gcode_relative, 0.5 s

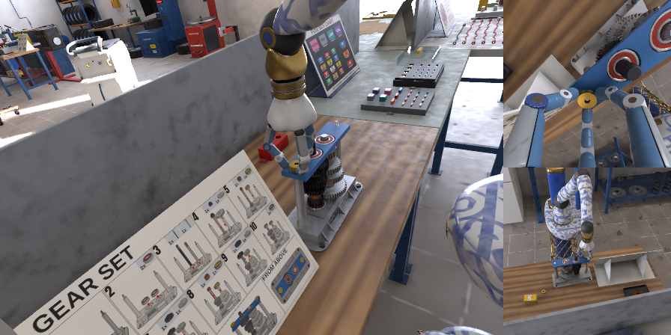R 504 90 213, 0 0 -100, -95 -30 0, 29, tips 0 -23 145, 20 11 146, -19 11 146. Base. Camera 230 541 555, 56 -63 -54, -81 -57 -17

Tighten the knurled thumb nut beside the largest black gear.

G91 G1 X0.1 Y0.0 Z0.1 A-0.4 B0.2 C60.1 S35.3
M100 (thumb) 0.0 -2.0 0.8
M100 (index) 2.5 1.4 0.3
M100 (middle) -3.1 2.0 0.5
